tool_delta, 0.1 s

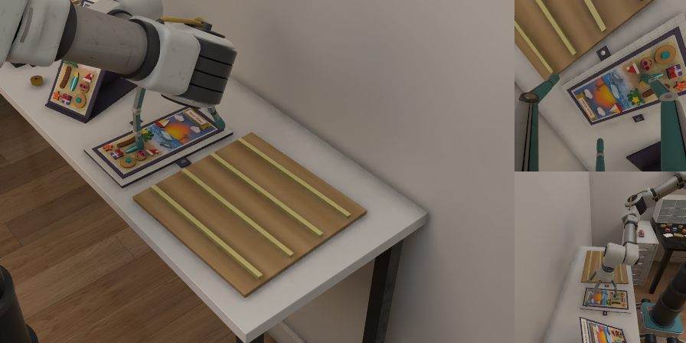R -162 880 1203, 17 97 14, -93 11 36, 175, tips 0 -96 200, 84 47 200, -83 48 200. Base. Camera 925, 0 65 76, 100 0 0

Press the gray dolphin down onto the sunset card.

R500501501500500500500i500503500m500500500 B500500500
